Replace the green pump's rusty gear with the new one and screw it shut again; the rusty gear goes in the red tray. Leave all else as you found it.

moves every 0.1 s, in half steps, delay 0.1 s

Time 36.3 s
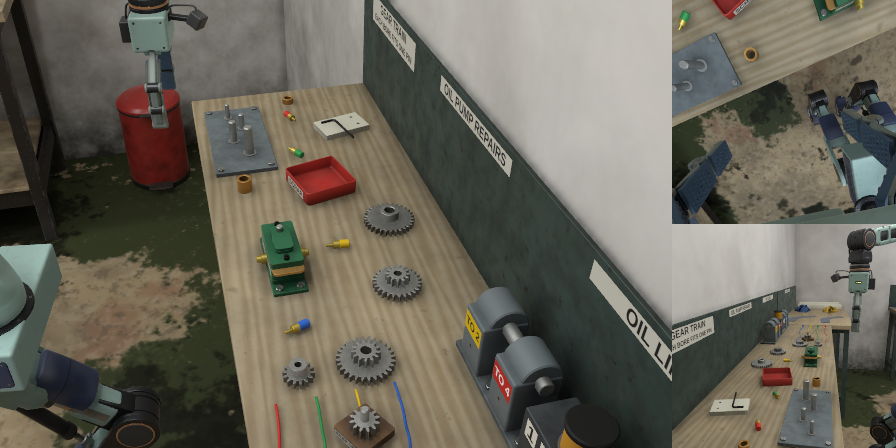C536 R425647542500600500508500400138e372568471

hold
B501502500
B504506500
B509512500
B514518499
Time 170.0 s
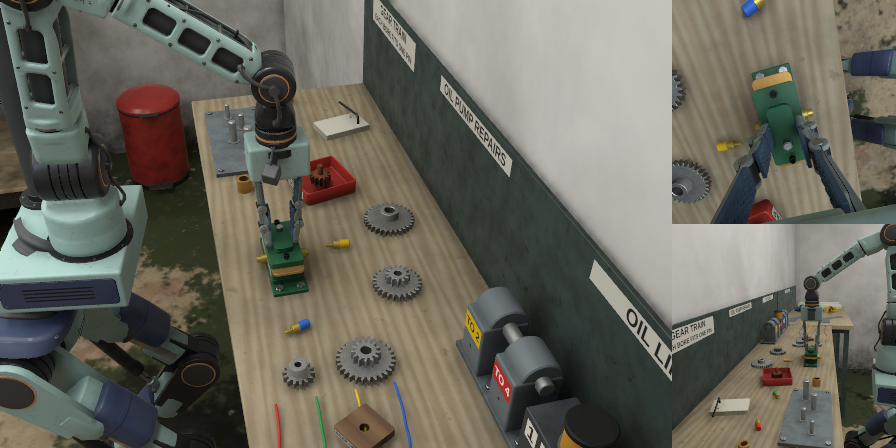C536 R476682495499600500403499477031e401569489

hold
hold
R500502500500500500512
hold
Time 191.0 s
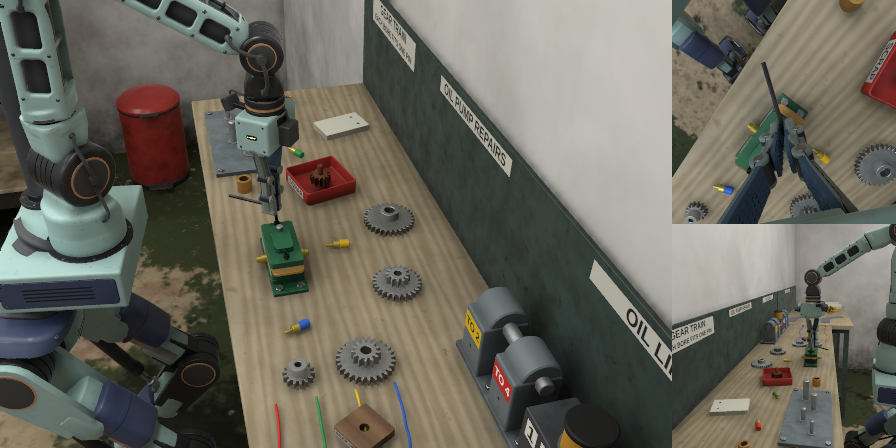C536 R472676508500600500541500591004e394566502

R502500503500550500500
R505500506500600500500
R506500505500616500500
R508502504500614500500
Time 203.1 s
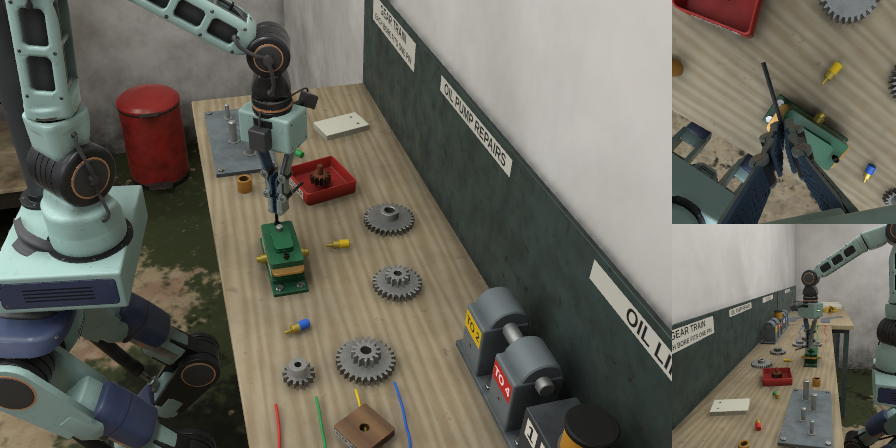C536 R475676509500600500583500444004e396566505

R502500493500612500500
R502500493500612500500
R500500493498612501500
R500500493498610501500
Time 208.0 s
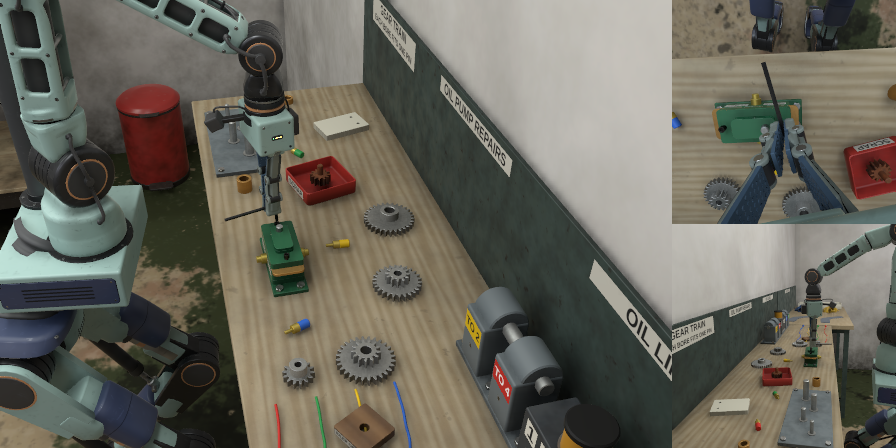C536 R472674506500600500456500590004e393566502

R505486494500390500500e500502490
R506494495500386500500e505502494
R507498500500386500500e507500500
R507498500500388500500
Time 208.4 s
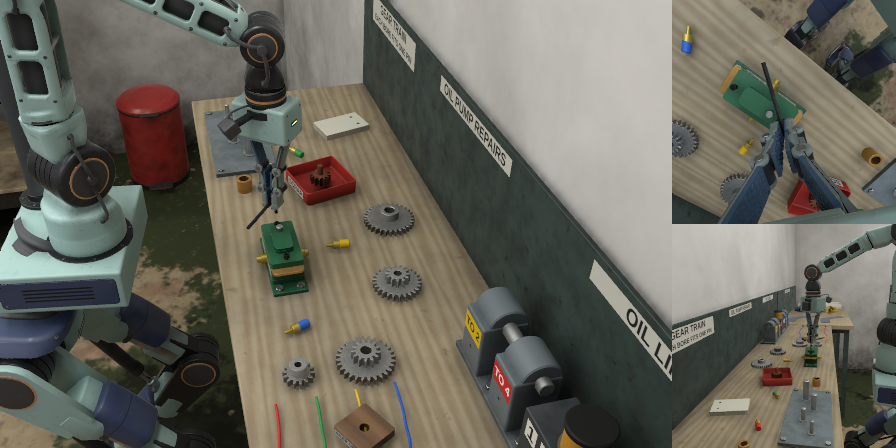C536 R473671505500600500406500533004e392567500

R507498500500386500500
R507498502500384500500
R506498505499386498500
R506498505500388500500
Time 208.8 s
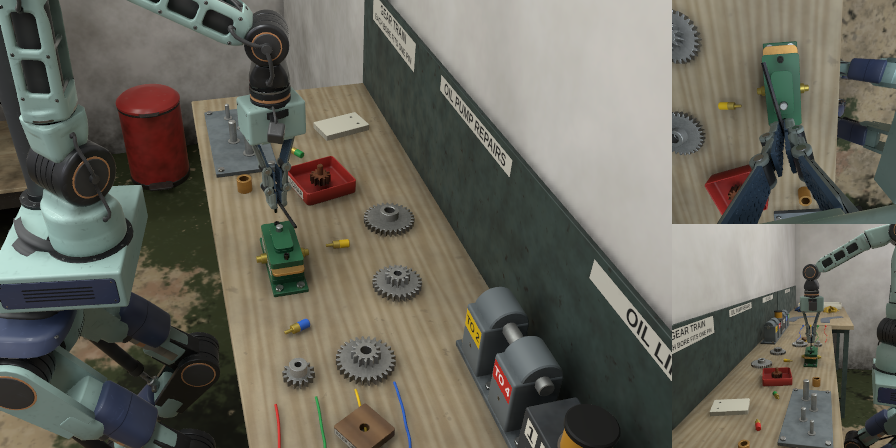C536 R475670505500600500414500449004e394566501

R504498505500384500500
R503500508500384500500e502502493
R500498507500386500500
R500498507500386500500
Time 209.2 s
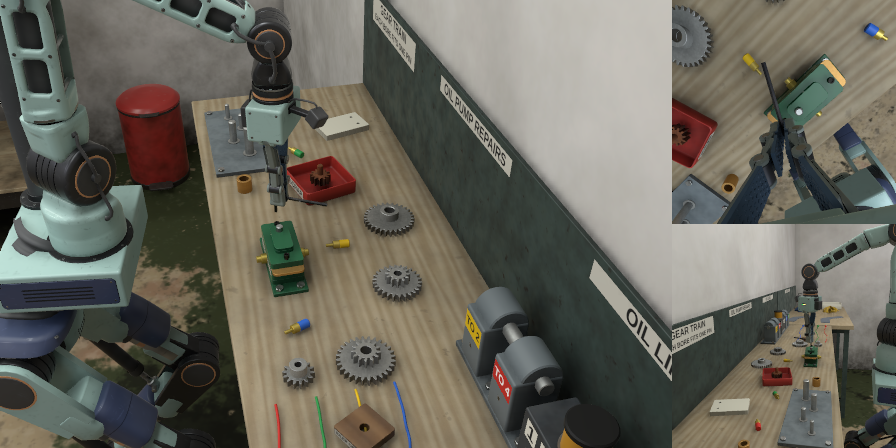C536 R476670507500600500483500401004e394567501

R498498507500386500500
R495498506500386500500
R495498506500384500500e497502480
R494500505500386500500e500502473
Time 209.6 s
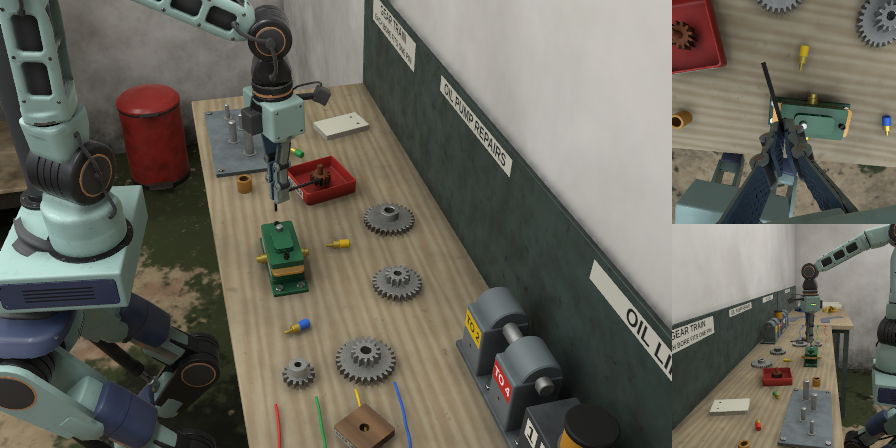C536 R475669508500600500565500424004e394567499

R492500503500384500500e499504468
R493498500500386500500e498506461
R492496499500386500500
R493498498500386500500
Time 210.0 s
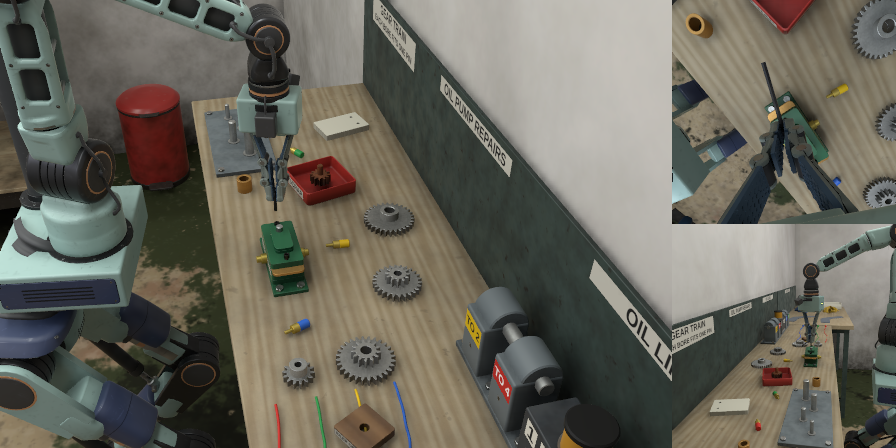C536 R474669509500600500600500500004e393568492

R495498496501386502500e510518433
R495498496501394502500
R498500497500434500500
hold
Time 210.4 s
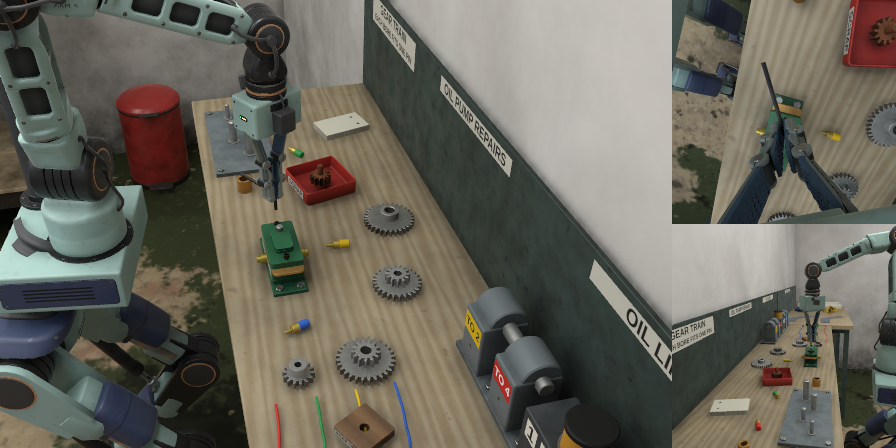C536 R472669508499600500565501576004e395572478

R500500500500496500500
hold
hold
R500508500500498500500
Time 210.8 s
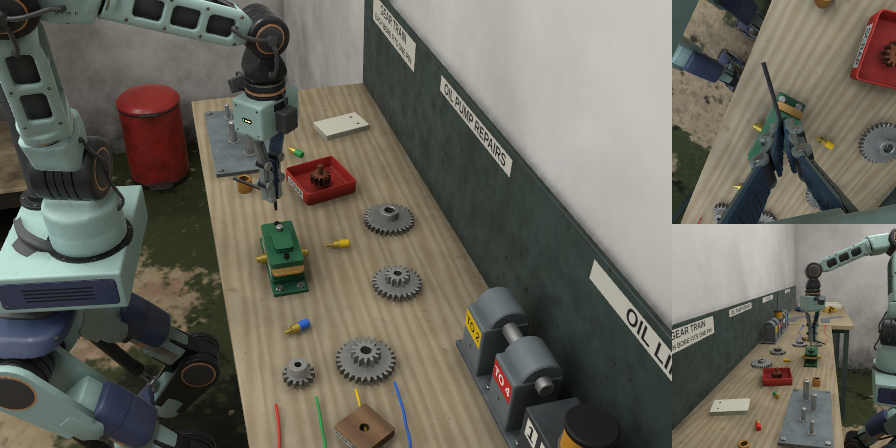C536 R472669508499600500557500582004e396572476

R502518499500494500500
R502526499500494500500
R500526500
R500520503
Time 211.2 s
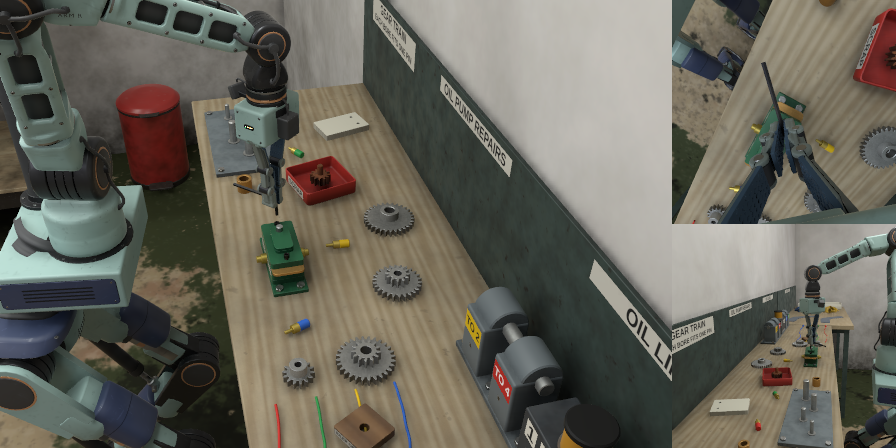C536 R472672508499600500555501584004e397572476

R498512501
R500508500
R500508500
hold
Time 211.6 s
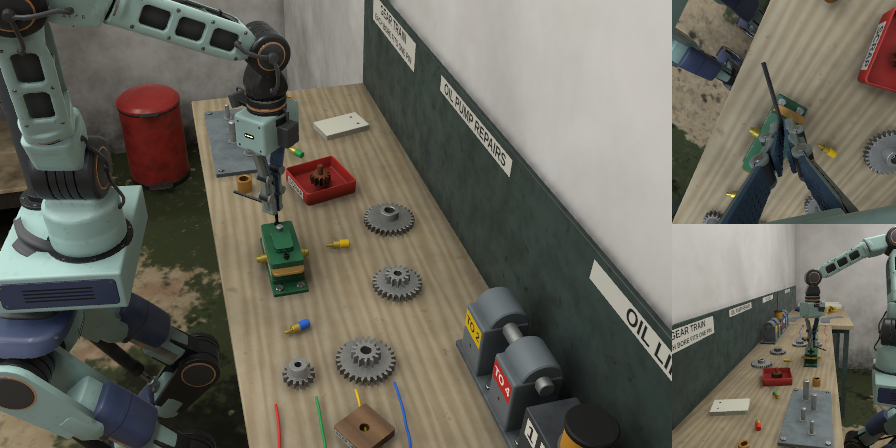C536 R472676508499600500555500584004e398572477

hold
hold
R503500500500534500500
R504500502500564500500
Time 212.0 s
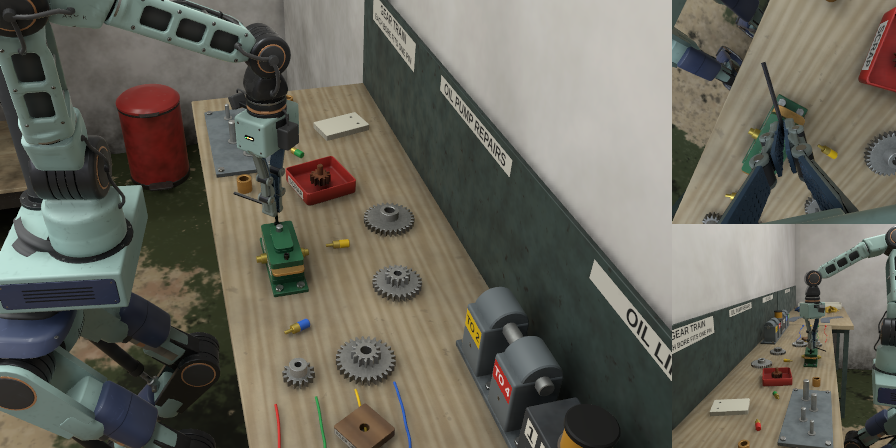C536 R472676508499600500555501584004e398572477

R502500503499546498500
R501500502499516498500
hold
hold
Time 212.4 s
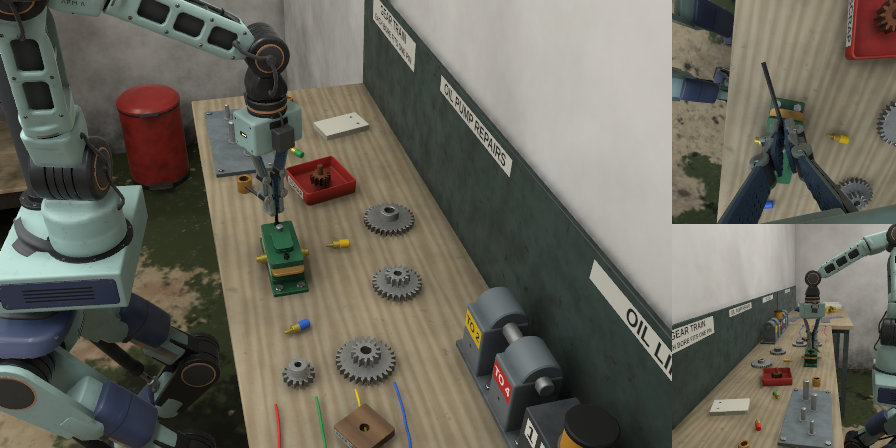C536 R473676509500600500578500563004e397570484

R503500500500516500500
R503500500500532500500
R503500500500524500500
hold
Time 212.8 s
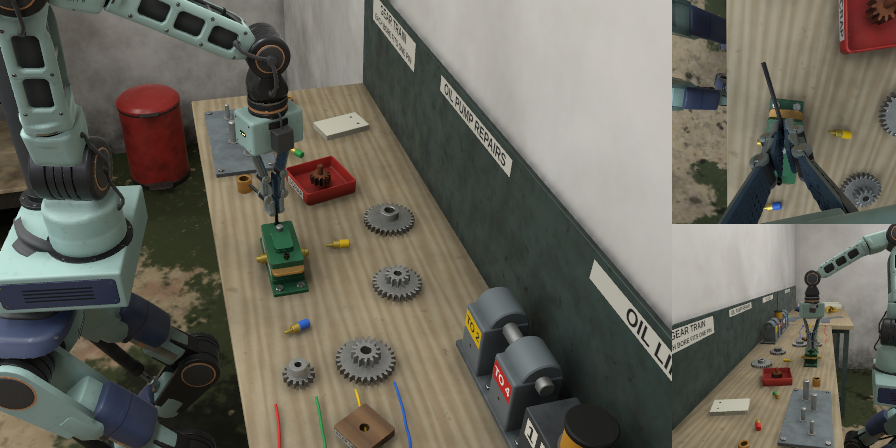C536 R473676509499600500585500553004e397569487

hold
R501500502499524498500
R504500502499546498500
R504500502500534500500
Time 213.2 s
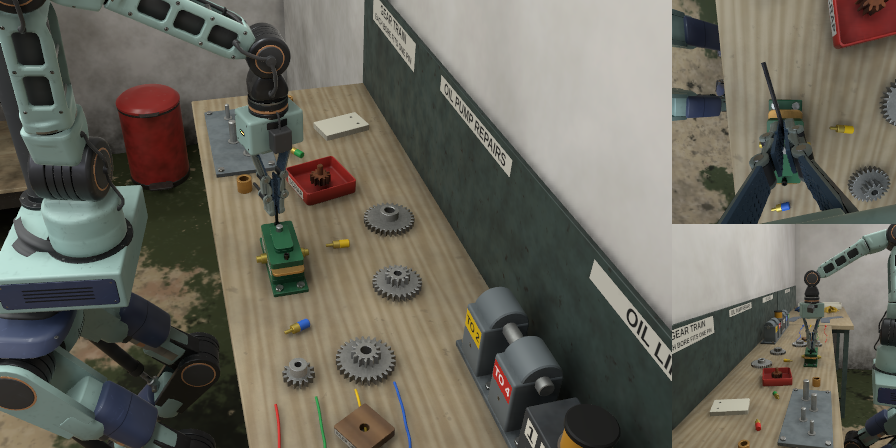C536 R473676509500600500590500544004e396568489

R503500500500512500500
hold
hold
R503500500500524500500
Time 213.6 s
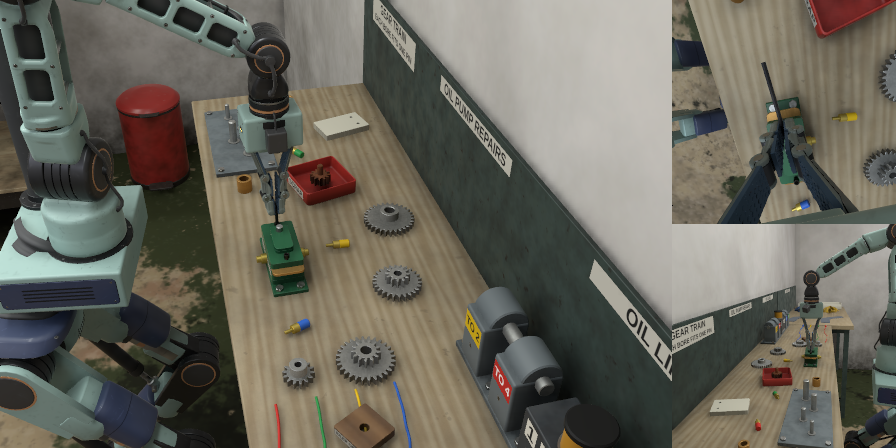C536 R473676509500600500596500529004e396568493

R504500502500546500500
R503500500499534498500
hold
hold
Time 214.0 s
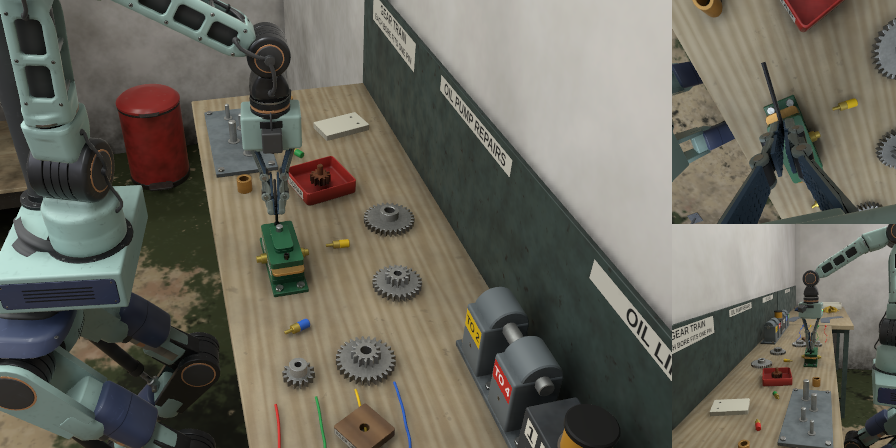C536 R474676509500600500600500507004e396567497

hold
R503500500500524500500
R504500499500546500500
R503500500500534500500
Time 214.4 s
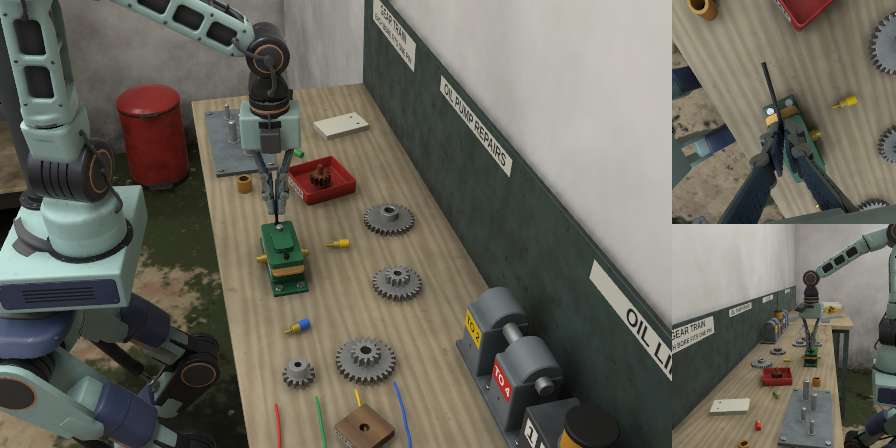C536 R474676509500600500600500499004e396567497

hold
hold
R503500500500524500500
R504500499500546500500
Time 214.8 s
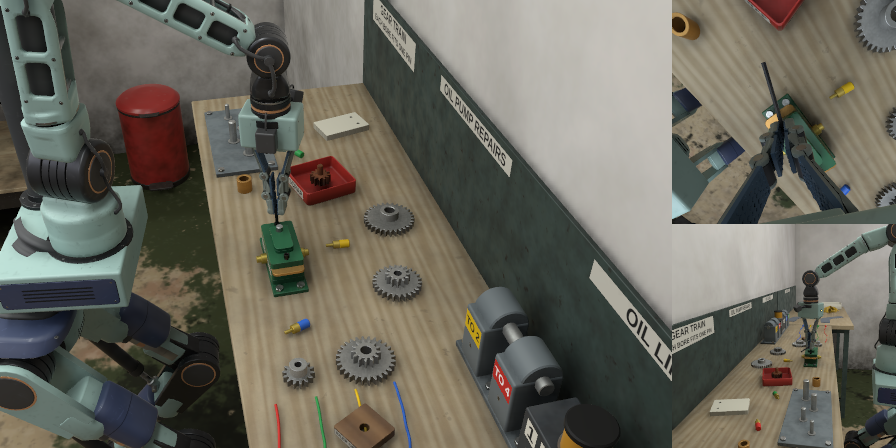C536 R474676509500600500599500484004e396567499

R503500500500534500500
hold
hold
R502500499500524500500
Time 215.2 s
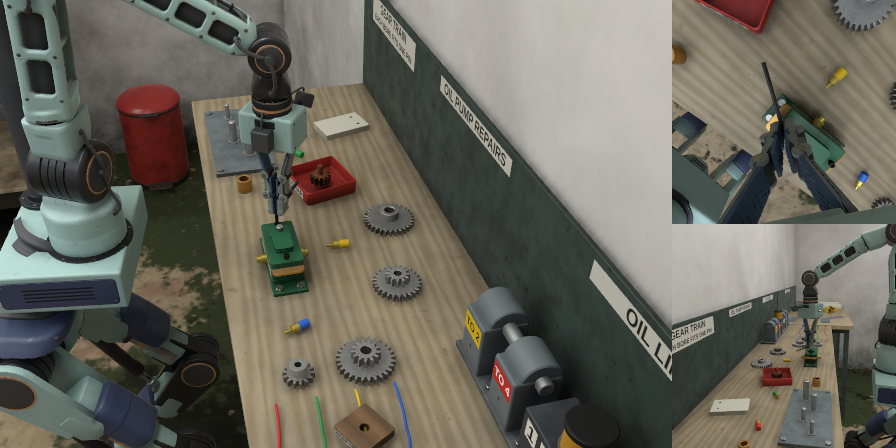C536 R475676509500600500593500462004e397567502

R504500499500546500500
R502500499500532500500
R500500500500512500500
hold
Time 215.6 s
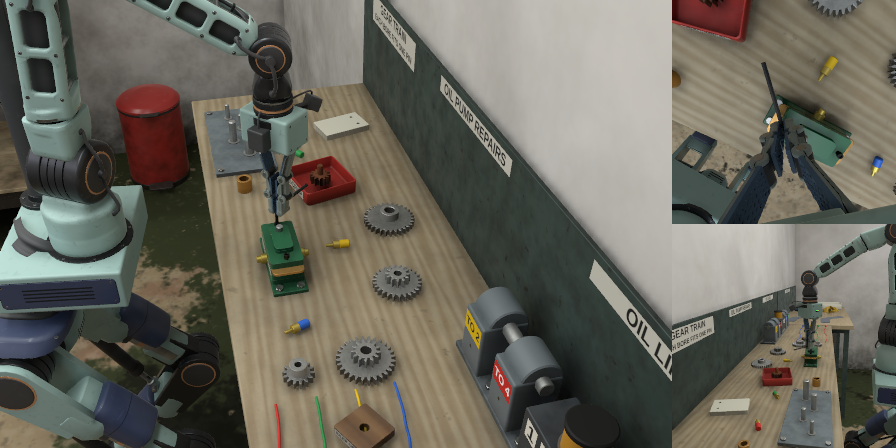C536 R475676509500600500583500444004e397567503

hold
R502500499500524500500
R503500498500546500500
R502500499500534500500
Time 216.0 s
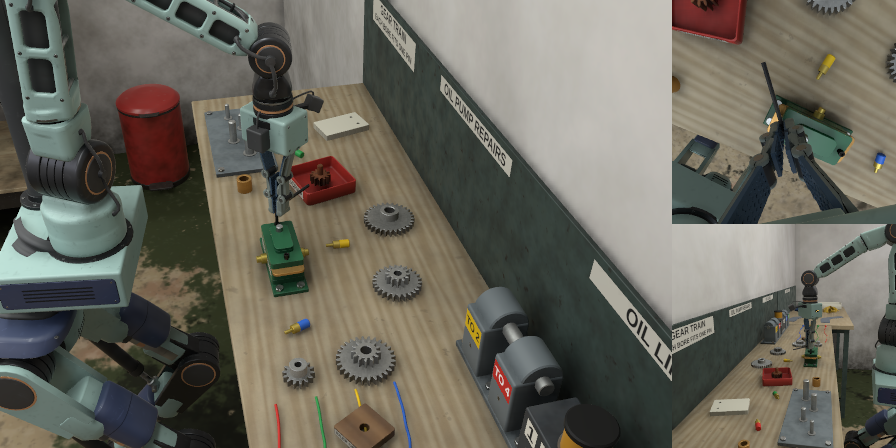C536 R475676509500600500578500437004e397567503

hold
hold
R502500499500526500500
R503500498500546500500
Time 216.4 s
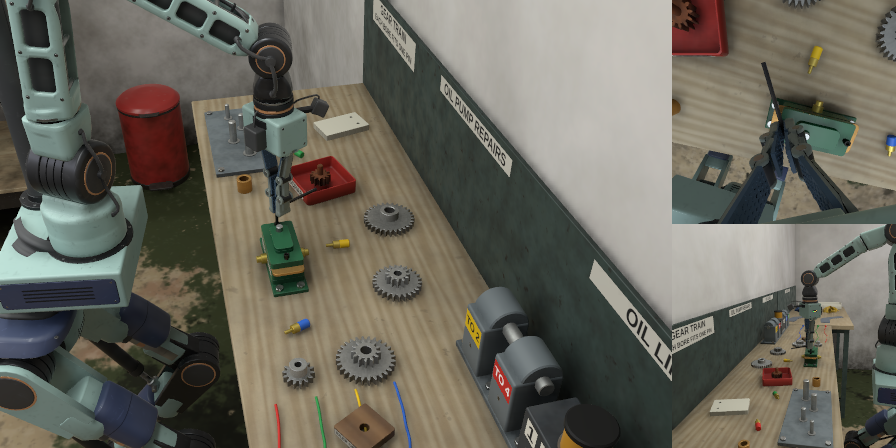C536 R475676508500600500567500426004e397567504

R502500499500534500500
hold
hold
R502498499500524500500
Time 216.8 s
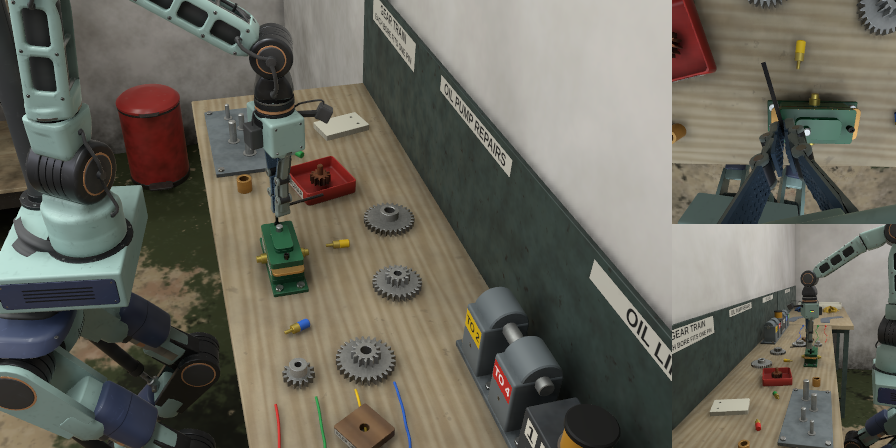C536 R476676508500600500549500413004e397567505

R502498499500546500500
R502498499502534499500
R500500500502512499500
hold
